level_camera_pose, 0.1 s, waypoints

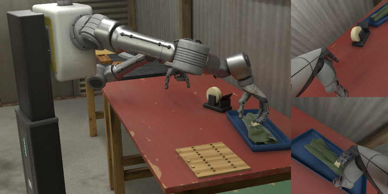R 391 608 1581, -25 97 -2, 96 25 7, 54, tips 13 16 134, 25 86 135, 7 85 136, -12 87 131. L 138 606 2046, 0 100 0, -99 0 -15, 65, tips 10 5 133, 16 -107 136, 7 -47 80, -11 -44 71. Base. Camera 680, -1 31 95, 100 4 0
R598652645475597498596525507054t500500500i500500500m500500500r500500500 L534651762500600500401500485065t500500500i500500500m500500500r500500500 B500500500

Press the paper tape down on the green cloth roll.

R597656645474597498596526507054i500501500
